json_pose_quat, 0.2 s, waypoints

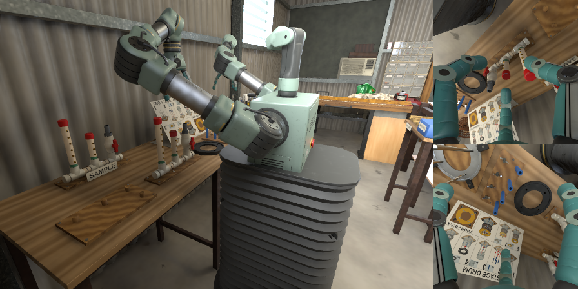R 463 -438 345, 0 0 -100, 0 100 0, 142, tips 0 -82 147, 71 41 147, -71 41 147. L 407 116 366, 0 0 -100, 21 98 0, 58, tips 0 37 147, 32 -19 146, -32 -18 146. Base. Camera -128 761 482, 45 -82 -35, -87 -49 0
{"right": {"position": [0.463, -0.438, 0.345], "rotation": [0.001, 0.000, -1.000, 0.000], "gripper": 0.142, "thumb": [0.000, -0.082, 0.147], "index": [0.071, 0.041, 0.147], "middle": [-0.071, 0.041, 0.147]}, "left": {"position": [0.407, 0.116, 0.366], "rotation": [0.002, -0.104, -0.995, 0.000], "gripper": 0.058, "thumb": [0.000, 0.037, 0.147], "index": [0.032, -0.019, 0.146], "middle": [-0.032, -0.018, 0.146]}, "base": [0.000, 0.000, 0.000]}

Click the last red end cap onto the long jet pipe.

{"done": true}
